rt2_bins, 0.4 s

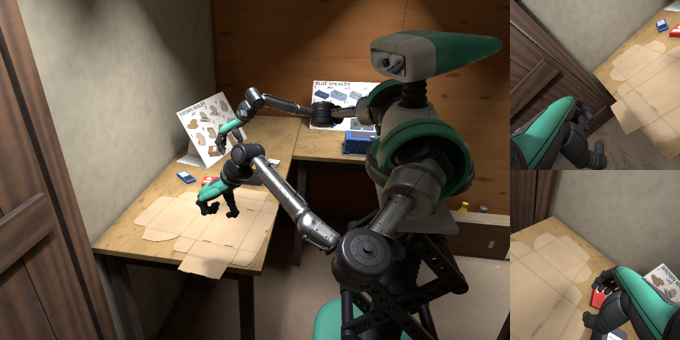R 593 -158 1035, -7 0 -100, 100 -3 -7, 47, tips 16 18 124, 21 79 126, 4 81 125, -12 83 122, -27 84 109. L 516 257 1036, -6 1 -100, -99 9 6, 25, tips 16 -18 110, 17 -71 107, 6 -44 73, -10 -40 65, -21 -39 59. Base. Camera 262 979 1572, 18 -87 -46, -98 -20 -1

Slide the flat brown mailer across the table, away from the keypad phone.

0 129 103 68 130 134 127 110 128 128 128 128 128 128 128 128 128 128 128 128 128 128 128 170 115 67 129 132 119 183 128 128 128 128 128 128 128 127 128 129 128 128 127 128 128 128 128 128
